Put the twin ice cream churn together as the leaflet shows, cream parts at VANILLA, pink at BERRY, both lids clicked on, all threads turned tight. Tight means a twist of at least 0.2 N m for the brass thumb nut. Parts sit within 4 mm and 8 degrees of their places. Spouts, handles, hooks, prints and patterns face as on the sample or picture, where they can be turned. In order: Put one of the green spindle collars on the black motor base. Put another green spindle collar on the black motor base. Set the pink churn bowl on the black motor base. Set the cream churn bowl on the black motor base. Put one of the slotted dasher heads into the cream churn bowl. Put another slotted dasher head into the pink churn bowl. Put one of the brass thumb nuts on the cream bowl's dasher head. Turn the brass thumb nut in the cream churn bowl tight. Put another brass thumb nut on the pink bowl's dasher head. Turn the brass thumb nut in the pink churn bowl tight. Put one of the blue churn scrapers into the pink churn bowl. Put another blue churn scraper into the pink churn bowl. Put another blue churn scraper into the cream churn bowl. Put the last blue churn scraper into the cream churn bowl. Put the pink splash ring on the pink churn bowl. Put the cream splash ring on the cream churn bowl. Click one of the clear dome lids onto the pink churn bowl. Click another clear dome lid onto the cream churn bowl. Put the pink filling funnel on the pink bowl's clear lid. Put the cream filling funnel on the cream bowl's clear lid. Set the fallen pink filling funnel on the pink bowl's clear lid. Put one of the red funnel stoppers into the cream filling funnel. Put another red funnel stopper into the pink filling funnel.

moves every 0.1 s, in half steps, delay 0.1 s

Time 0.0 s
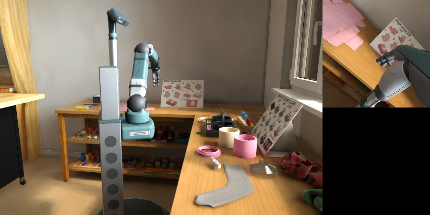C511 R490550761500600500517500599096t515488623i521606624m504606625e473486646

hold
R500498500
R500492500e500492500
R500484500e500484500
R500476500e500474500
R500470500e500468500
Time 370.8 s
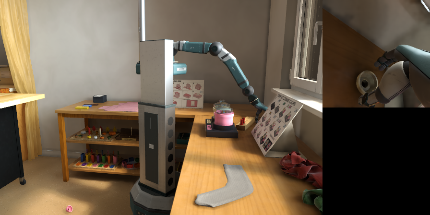C511 R673606658500600500590500457074t515502624i521591625m504591625e596485691

R500514500
R497506500
hold
hold
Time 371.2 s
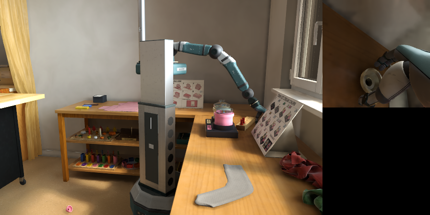C511 R673609658500600500590500457074t515502624i521591625m504591625e596487691

Rt500505500i500496500m500495500
hold
Ri500496500m500495500
Rt500504500i500496500m500495500
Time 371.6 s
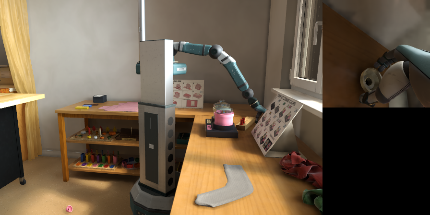C511 R673608658500600500590500457065t515507624i521587625m504586625e596487691

Rt500504500i500495500m500495500
Rt500504500m500495500
Rt500504500i500495500m500495500
Rt500504500i500495500m500495500
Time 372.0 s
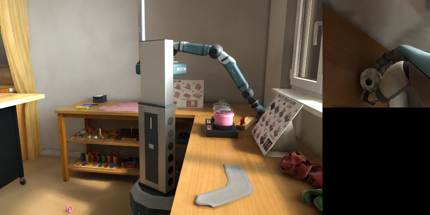C511 R673608658500600500590500457056t515511624i521582625m504581625e596487691

Rt500504500i500495500m500495500
Rt500504500i500495500m500495500
Rt500499500i500495500m500498500
Rt500501500i500499500
Rt500506499i500498499m500499499
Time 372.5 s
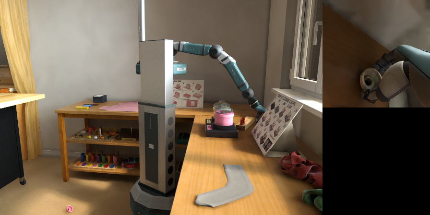C511 R673608658500600500590500457049t515512625i521576626m504576626e596487691

Rt501513499i500495499m500497499
R500496500t501515498i500492499m500496499
R500472500m500495499
R496444502i500490499m500494499
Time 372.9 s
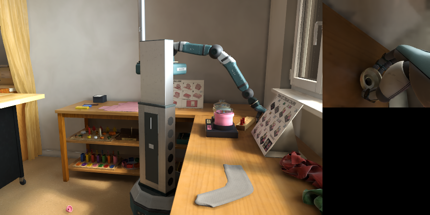C511 R673608658500600500590500457047t515515624i521577625m504576625e596485691

R480422504
R464408508500502500500
R448406513t500514499
R437410513
